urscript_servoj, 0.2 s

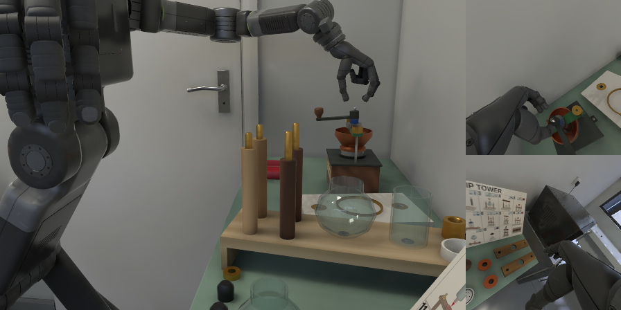R joints 117 102 -97 132 -120 105 -100, 288 -501 348, 0 0 -100, 50 -87 0, 96, tips 15 -12 123, 21 106 124, 4 106 125, -13 107 122, -28 104 102. L joints 80 51 -80 88 60 -63 42, 589 280 248, 0 0 -100, -100 0 0, 32, tips 15 -24 125, 23 -70 125, 6 -70 125, -10 -40 66, -22 -39 59. Torso joints 372. Base. Camera 440 -759 377, -15 95 -26, 99 15 -3
servoj([2.0380, 1.7884, -1.6941, 2.2963, -2.0886, 1.8270, -1.7526]) # right
rq_move(0) # right
set_thumb([0.015, -0.012, 0.123]) # right
set_index([0.021, 0.106, 0.124]) # right
set_middle([0.004, 0.106, 0.125]) # right
set_ring([-0.013, 0.107, 0.122]) # right
set_little([-0.028, 0.104, 0.102]) # right
servoj([1.3908, 0.8821, -1.3919, 1.5417, 1.0423, -1.0987, 0.7387]) # left
rq_move(171) # left
set_thumb([0.015, -0.024, 0.125]) # left
set_index([0.023, -0.070, 0.125]) # left
set_middle([0.006, -0.070, 0.125]) # left
set_ring([-0.010, -0.040, 0.066]) # left
set_little([-0.022, -0.039, 0.059]) # left
set_torso([0.372])
set_base([0.000, 0.000, 0.0000])

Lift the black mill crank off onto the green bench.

servoj([1.3429, 0.8812, -1.4007, 1.5363, 1.0048, -1.0439, 0.7508]) # left
set_middle([0.006, -0.071, 0.125]) # left
set_little([-0.021, -0.039, 0.060]) # left
set_base([0.000, 0.000, 0.0001])
